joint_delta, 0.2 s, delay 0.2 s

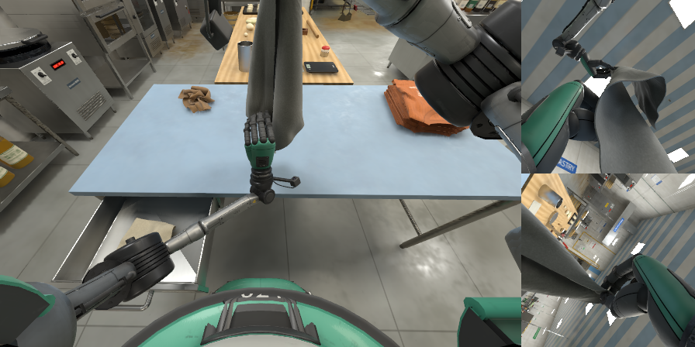R joints 101 11 -67 104 5 -105 -21, 527 -21 1364, 68 -74 -1, 74 68 3, 0, tips 16 44 122, 21 58 125, 4 55 124, -13 53 122, -28 55 109. L joints 32 8 -60 71 -132 -85 126, 515 -11 1055, 88 6 46, 46 3 -89, 0, tips 15 -40 125, 20 -52 126, 3 -49 126, -13 -47 122, -27 -49 109. Torso joints 286. Base. Head 0 48. Camera 113 0 1333, 61 0 -80, 0 -100 0

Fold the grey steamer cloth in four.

R486509525510508502522500t501509497i499493497m500498499r500500500l500500500 L467526519578535556466500t502479492i499514495m501505497r500499500l500499500 B500500500
